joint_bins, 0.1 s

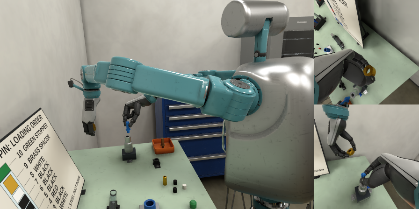R joints 92 -3 -86 78 -130 55 -85, 536 207 159, -7 56 -82, 99 12 0, 2, tips 15 34 124, 16 57 126, 7 45 63. L joints 119 38 -118 64 107 -85 157, 620 333 165, 43 -36 -83, 56 -62 56, 30, tips 16 -25 124, 21 -71 125, 5 -69 124. Torso joints 281. Base. Camera -155 836 493, 62 -74 -27, -77 -63 -4

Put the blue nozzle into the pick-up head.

128 128 128 128 128 128 128 0 128 128 128 128 128 128 128 128 128 128 128 128 128 128 128 128 40 128 128 128 128 128 128 128 128 128 128 128 128 128
